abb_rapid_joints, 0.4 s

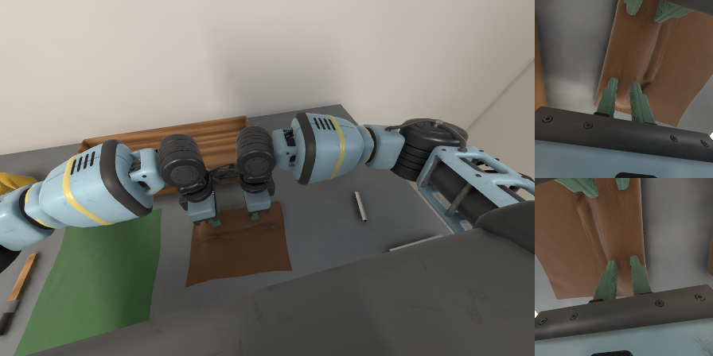R joints 95 25 -86 108 76 -88 -7, 420 -48 35, -1 7 -100, 100 -1 -1, 20. L joints 93 25 -83 107 75 -90 -10, 425 50 39, -1 -7 -100, -100 1 1, 21. Torso joints 451. Base. Head -14 52. Camera 160 -19 499, 60 -15 -78, -25 -97 0
T_ROB_R: MoveAbsJ [94.6,24.6,-85.8,107.8,75.7,-87.8,-7.2], vmax, fine, tool0;
T_ROB_R: g_MoveTo 20.4;
T_ROB_L: MoveAbsJ [92.9,24.6,-82.9,106.9,75.3,-90.2,-10.1], vmax, fine, tool0;
T_ROB_L: g_MoveTo 20.6;
Set_torso [451.2];
Set_base [0.0,0.0,0.0];
Set_head [-14.3,51.6];

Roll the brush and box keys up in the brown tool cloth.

T_ROB_R: MoveAbsJ [96.0,22.3,-85.4,106.8,76.9,-90.1,-5.9], vmax, fine, tool0;
T_ROB_R: g_MoveTo 76.0;
T_ROB_L: MoveAbsJ [93.7,26.4,-77.6,100.0,87.7,-93.3,-17.6], vmax, fine, tool0;
T_ROB_L: g_MoveTo 36.0;
Set_base [-0.2,0.0,0.0];
